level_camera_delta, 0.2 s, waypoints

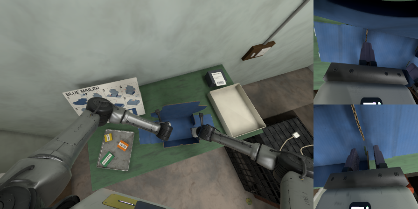R 262 841 137, -4 97 24, 99 0 14, 40. L 30 802 168, -5 92 39, 99 0 14, 0. Base. Head 13 69. Camera 883, 0 93 36, 100 0 0

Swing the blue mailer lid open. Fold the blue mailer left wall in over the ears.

R496519528478500496460 L498504502498500500500 B500501500
